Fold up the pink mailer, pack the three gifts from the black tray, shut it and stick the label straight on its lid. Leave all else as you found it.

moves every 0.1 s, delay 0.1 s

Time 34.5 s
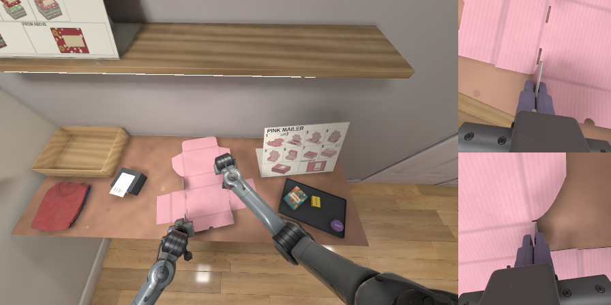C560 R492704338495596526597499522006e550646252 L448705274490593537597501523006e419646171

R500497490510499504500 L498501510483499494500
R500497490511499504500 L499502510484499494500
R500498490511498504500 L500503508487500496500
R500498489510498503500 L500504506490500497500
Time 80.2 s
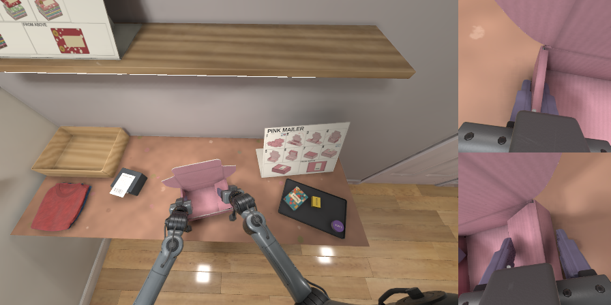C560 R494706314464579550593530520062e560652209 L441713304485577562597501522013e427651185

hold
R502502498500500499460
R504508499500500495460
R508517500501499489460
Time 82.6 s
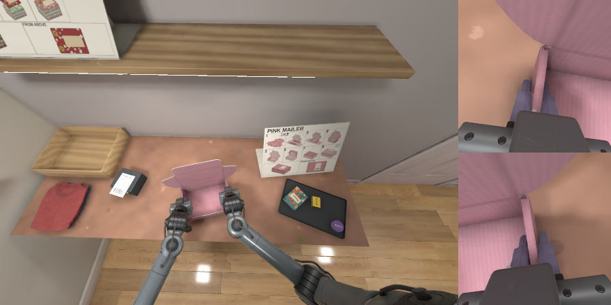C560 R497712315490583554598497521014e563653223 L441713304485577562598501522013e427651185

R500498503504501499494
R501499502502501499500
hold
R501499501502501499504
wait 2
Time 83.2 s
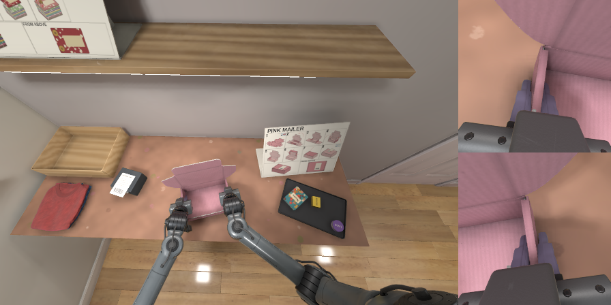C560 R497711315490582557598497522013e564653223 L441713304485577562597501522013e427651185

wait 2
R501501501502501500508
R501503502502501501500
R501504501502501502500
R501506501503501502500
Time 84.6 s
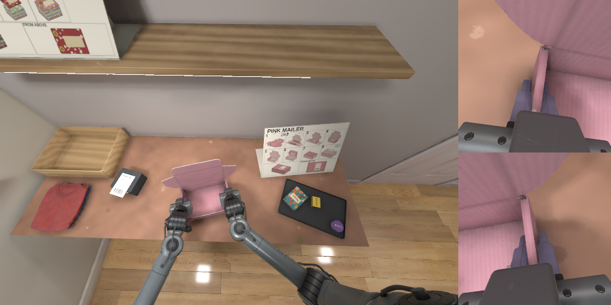C560 R497713316487577562598499522014e565653221 L441714304485577562597501523013e427651185

R503517497504501500500
R503518497
R503519497504501500500
R503520497
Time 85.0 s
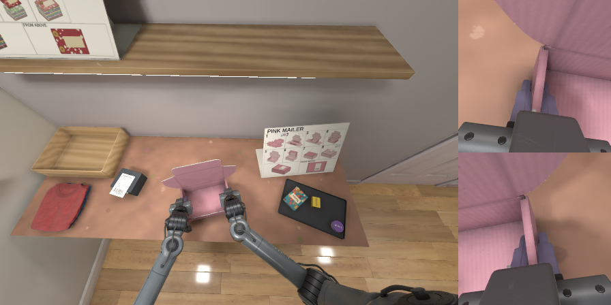C560 R497713316487577562598499522014e565653221 L441714304485577562597501522013e427651185

hold
R503519497505501500500
hold
hold
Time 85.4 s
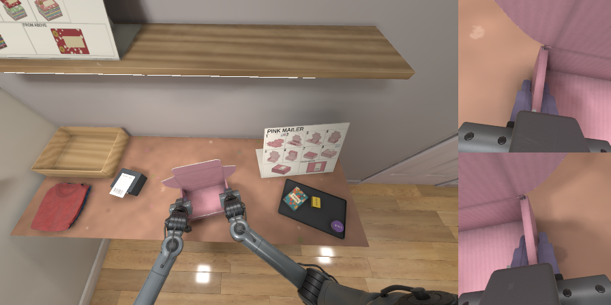C560 R497713316486577562598500522014e565653221 L441714304485577562597501522013e427651185

R503514497505501500540 L502507498505501502540
R503510497504501500540 L502504498505501502540
R503506497504501500540 L502501498505501502540
R502502497505501501540 L502499498505501502540
R502500497505501501540 L502498498504501502540
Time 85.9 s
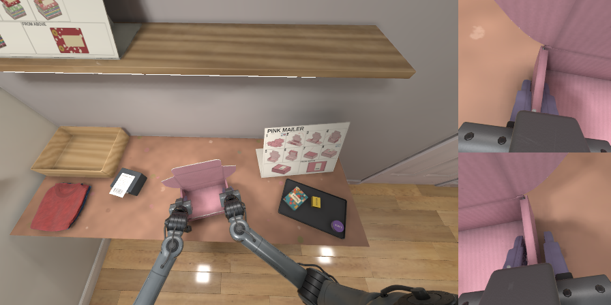C560 R497713316487577563598499521035e565653221 L441713304485576563597501523013e427651185

R502498497503501500540 L502496498503501502540
R501487496502501501531 L501489496502503502540
R501473494501502501500 L502477495501507503534
R502464491500503501500 L502467492499509504500
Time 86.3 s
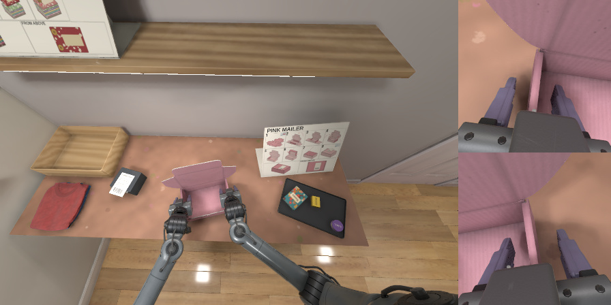C560 R498708315487575565598499520071e565653220 L442708303485574565598503519053e425650183

R506463490499504502500 L501462491499511504500
R518474493499507504500e509499494 L493466491499513505500
R530488496499511506500e516498489 L484472492499515506500
R539499498498514507500 L478478494499515505500
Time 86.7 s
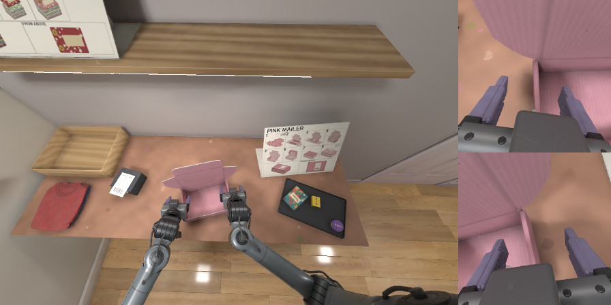C560 R503695311490576564599504511085e568653217 L440693299492575566599510501076e417647177

R545505498497515508500 L474482495498515505500
R547506499498515507500 L472484495498515506500e477488497
R548506499497515507500 L472485494499516506500e473485500
R547506498495515506500 L472485493498516505500
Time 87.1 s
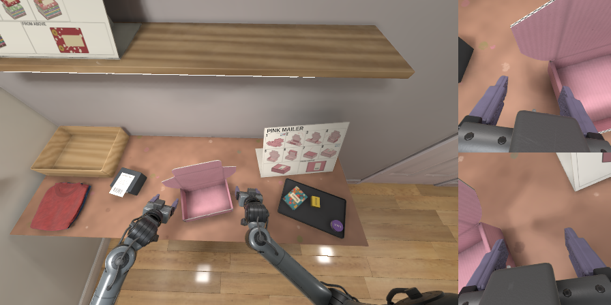C560 R523696310495577563598515489085e576651209 L429685296500575566596519478076e408641174

R548506497492515504500 L473485493498515505500
R547507498491515503500 L477487495499512505500
R548507497491515504500 L483490496499510504500
R548507497491515504500 L491495498
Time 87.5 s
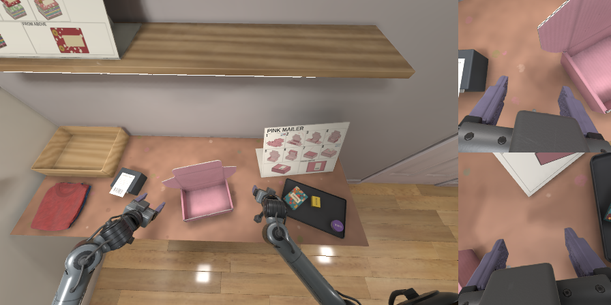C560 R544699309503584554591519464085e581650202 L418678293508577563587525458076e396634174

R545506497491515503500
R537505497491512502500
R528504497491509502500
R524504497491508501500
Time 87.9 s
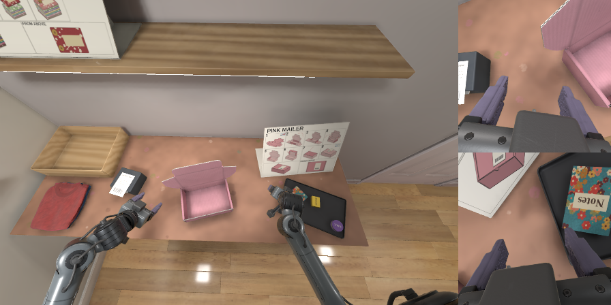C560 R562701307508591540581517445085e578649199 L416677293509577563586526456076e394632175

R523504498492508501500
R524503498492508501500
R523503497491508502500
R524503498491508502500
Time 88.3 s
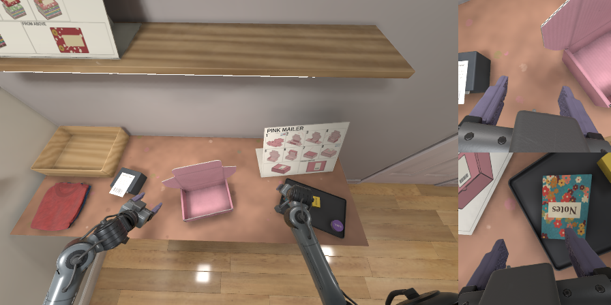C560 R572703306510596527574511433085e576650203 L416678293509577563586526456076e394632175

R523504497491508502500
R525504497490509502500
R525503497489509502500
R516501498493505502500
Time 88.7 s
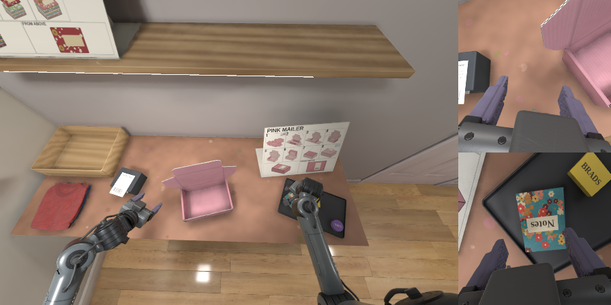C560 R583704305509599511564503423085e576652209 L416678293509577563586526456076e394632175

hold
R499501499499500500500
hold
hold
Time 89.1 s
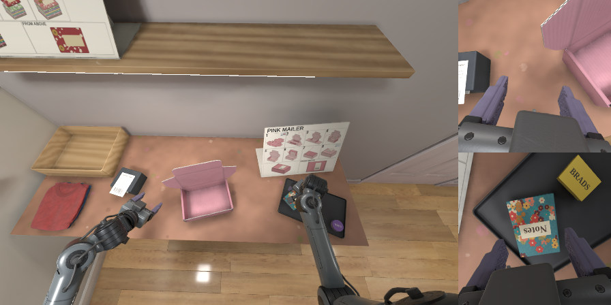C560 R586704304508599507562500421085e577652213 L416678293509577563586526456076e394632175

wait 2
R499500501 L500500501
hold
R499499501 L500500501
hold
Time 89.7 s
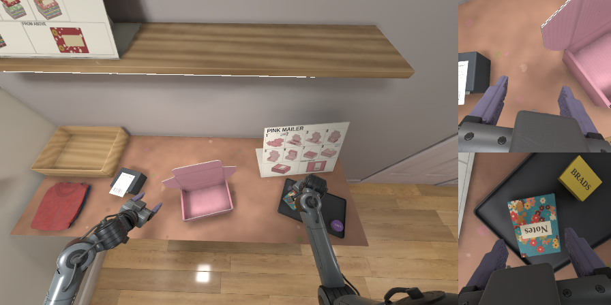C560 R585704305508599507562500421085e577652213 L416678293509577563586526456076e394632175

hold
hold
R501511499
R501521497500501500500
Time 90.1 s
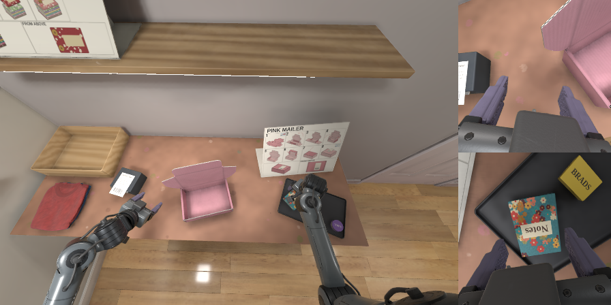C560 R586705305508599507562500421085e577652213 L416678294509577563586526456076e394632175

R499523497
R500521499
R500518500
R500513500
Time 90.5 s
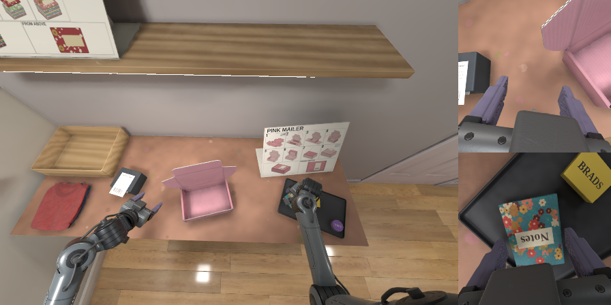C560 R586715304508599506561500421085e571653213 L416678294509577563586526456076e394632175

R501507500
hold
R500500500
hold
R500500500500500500497
R500500500
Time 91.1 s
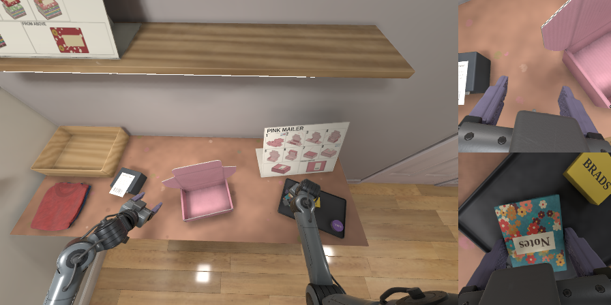C560 R586717304508599506561500421085e568653214 L416678294509577563586526456076e394632175

hold
hold
R500500500500500500497
hold
R500500500500500500497
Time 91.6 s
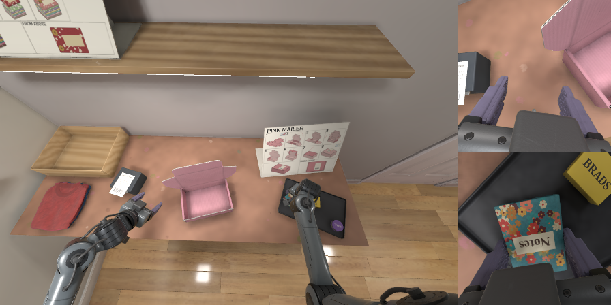C560 R586717304508599506561500421079e568653214 L416678294509577563586526456076e394632175

hold
R500500500500500500497
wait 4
Re502499496
hold
Re504500494
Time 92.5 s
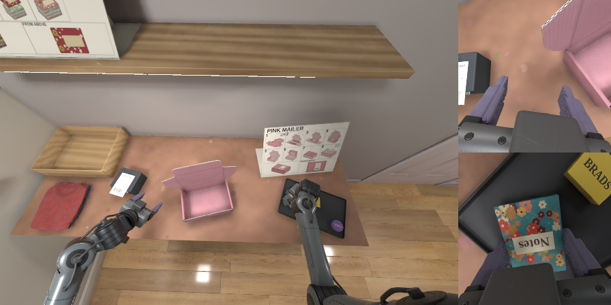C560 R586717304508599506561500421077e569653213 L416678294509577563586526456076e394632175

hold
R500498499
R499488500
R499475501501499500500
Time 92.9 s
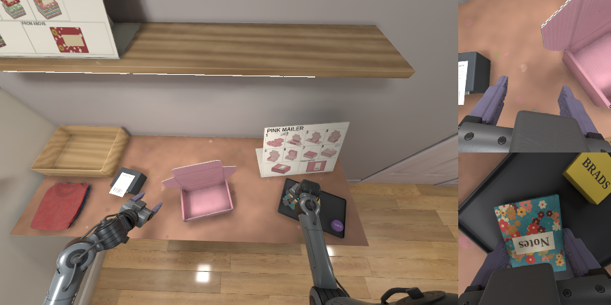C560 R585716304508599506561500421077e570652212 L416677294509577563586526456076e394632175

R492466501500497500500e508498495 L500500500
R480465501500494500500e508498496
R466475503503490500500
R454487505506487500500
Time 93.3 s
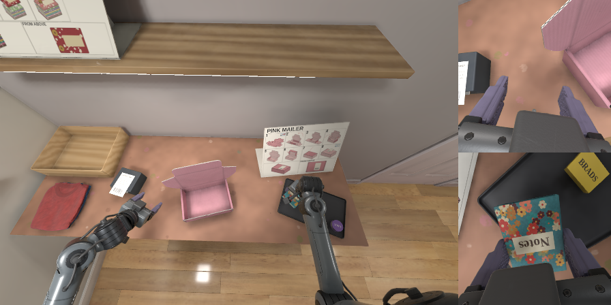C560 R579702304508599508566501425077e574652210 L416678294509577563586526456076e394632175

R448493505507485500500
R448494505507485500500
R446494506508485502500
R445494506507485502500
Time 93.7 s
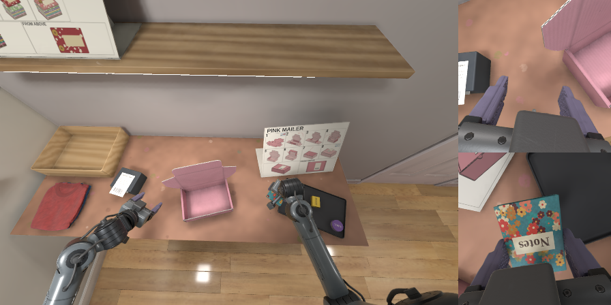C560 R557699307505598520581507442077e580651209 L416678294509577563586526456076e394632175

R445494505505485502500
R446493505502485501500 L500500501500501500500
R446494503500485501500 L500500500
R446494503500485501500
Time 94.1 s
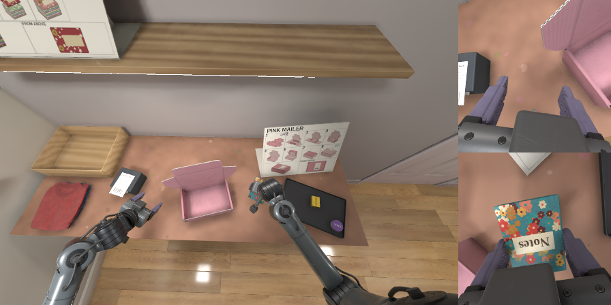C560 R533696309498597526592512463077e583651217 L416678294509577563586526455076e394632176

R446495500500486500500
R446495498500486500500
R447496495500486500500
R447498491500487501500
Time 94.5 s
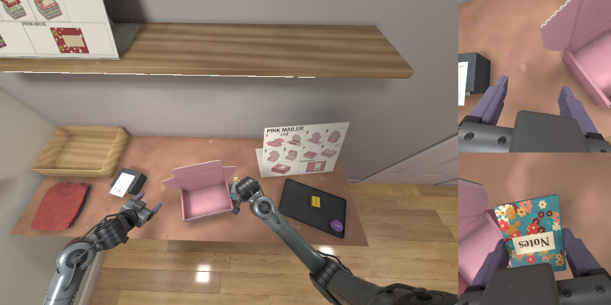C560 R509694309493597525598512484077e576653228 L416678294509577563586526455076e394632175

R447498490500487501500
R447498490499487500500
R447497490498487498500
R449498489496487496500
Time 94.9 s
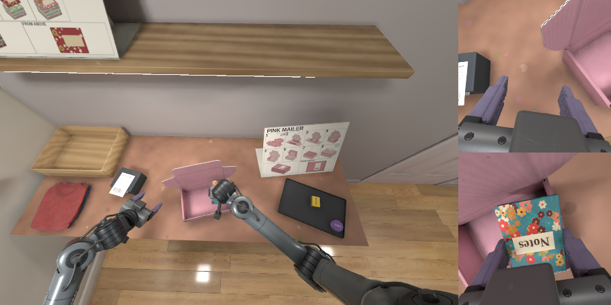C560 R486694304488597522599511503077e565652236 L416678294509577563586526455076e394632176

R452501489495488495500
R456506490495489494500
R470521493496492494500
R485536496496496495500
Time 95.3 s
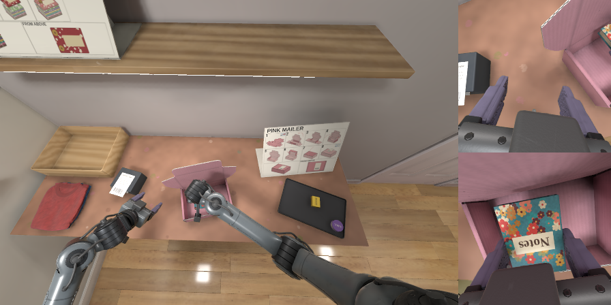C560 R465696300494599514598503520077e547648243 L416678294509577563586526455076e394632176

R496545497497499497500
R500544499499500499500e496497507
R501532500
R501517501
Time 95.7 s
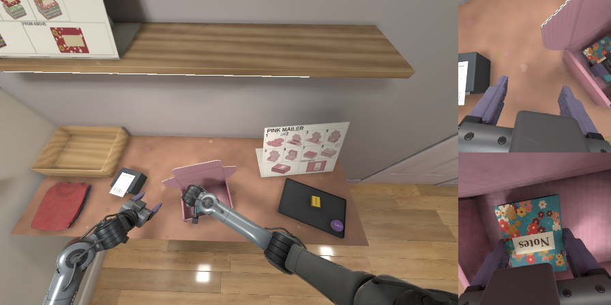C560 R463714299498599510598499522077e541646247 L416678294509577563586526455076e394632176

R500506500
hold
hold
R500500501
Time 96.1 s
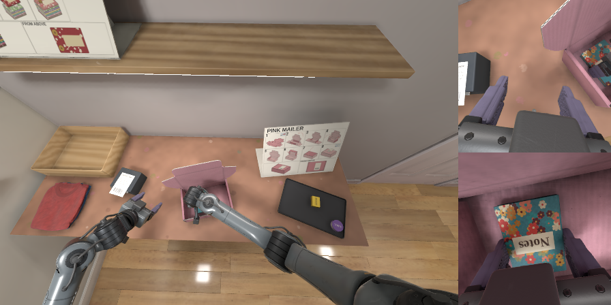C560 R463717299498599510598500522077e541645247 L416678294509577563586526455076e394632176

hold
R500500500500500500511
hold
hold
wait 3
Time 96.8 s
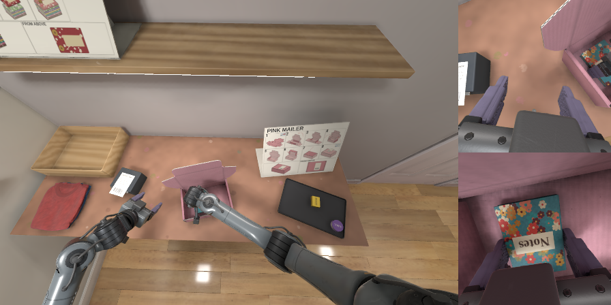C560 R463717299498599510598500522087e541645247 L416678294509577563586526455076e394632176

R500500500
Re502499506
Re503497512
Re502496514
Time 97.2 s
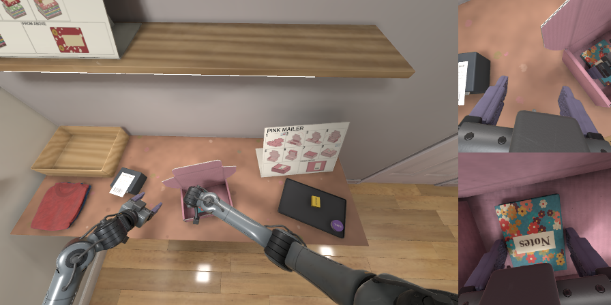C560 R463717299498599511598500522088e541645248 L416678293509577563586526455076e394632176

Re501495515
Re500493516
Re498492517
Re497491518
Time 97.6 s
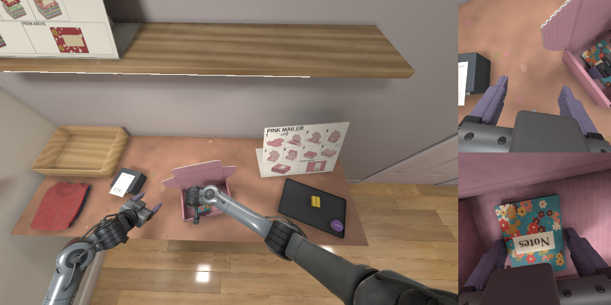C560 R463717299498599511598500522088e542643255 L416677294509577563586526455076e394632176

Re497489519
Re496487520
Re495486520
Re494485520
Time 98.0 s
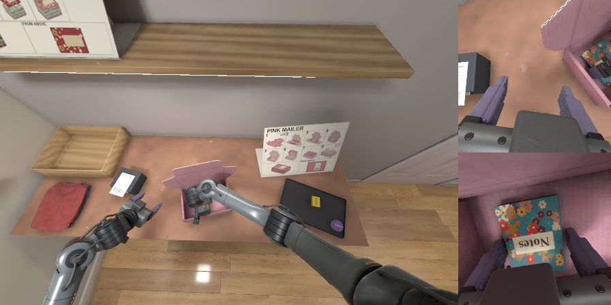C560 R463717299498599511598500522088e540638263 L416678294509577563586526455076e394632176

Re494483521
Re493482520
R500494501e495485516
R500481501e499491510
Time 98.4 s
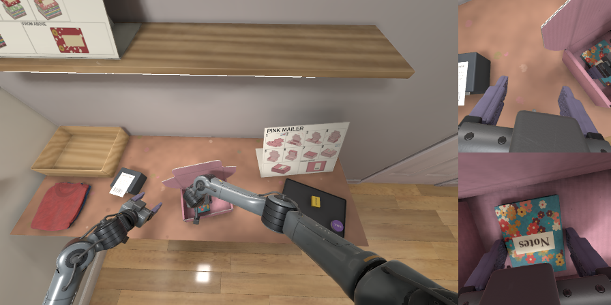C560 R463717299498599511598500522088e538631272 L416678294509577563586526455076e394632175

R500468500e501496506
R500458500e499495505
R504457502501499501500e504488515
R514463504503499503500e521478532
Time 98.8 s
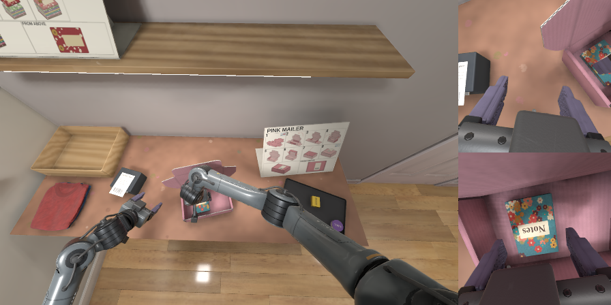C560 R463702299497599511597501522088e538628276 L416678293509577563586526455076e394632176

R530477505504498504500e540478536
R543492506504497504500e555483529
R548501505504496504500e561488520
R550503506504496504500e563494510
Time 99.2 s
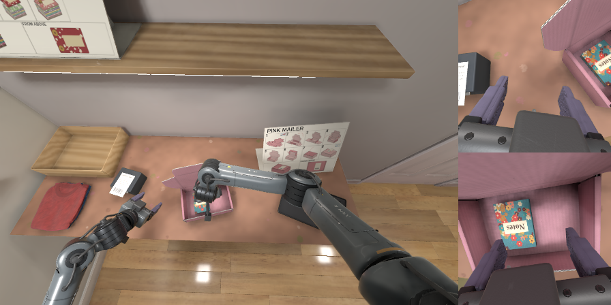C560 R477694302490598518596505526088e554620289 L416678294509577563586526455076e394632175

R550502507504496503500e561497501
R551503507502496500500e554495497
R551503506501496498500e548492496
R551503505501496497500
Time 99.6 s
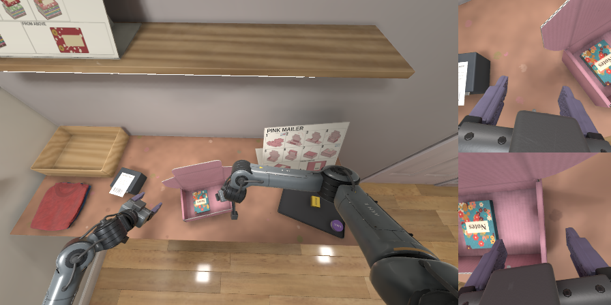C560 R500695305487597521595506532088e580617291 L416678294509577563586526455076e394632176

R551503502501496497500
R551503497501496497500
R551503492500496497500
R550504488500496497500
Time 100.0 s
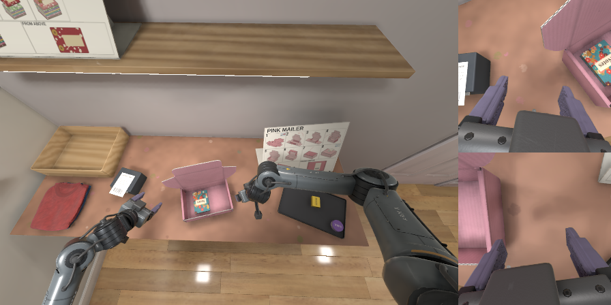C560 R522696304490597522592501538088e600613287 L416677294510577563586526455076e394632176

R549504486500496497500
R549504485500496497500
R550504485500496496500
R550504486500497496500
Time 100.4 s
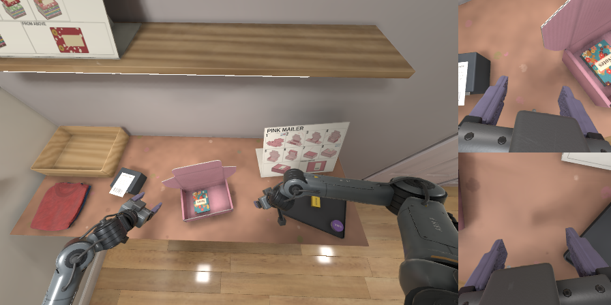C560 R544697298493597522590497544088e619607277 L416677294510577563586526455076e394632176

R550504486500497496500
R550504486500496496500
R550504485499496495500
R550504485499497495500
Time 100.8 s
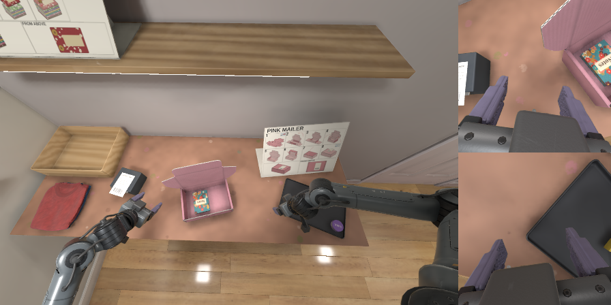C560 R567699292498598521587491549088e634597266 L416677294510577563586526455076e394632176

R550504486499497495500
R550503485498496495500
R550503485498496495500
R550504485497497496500
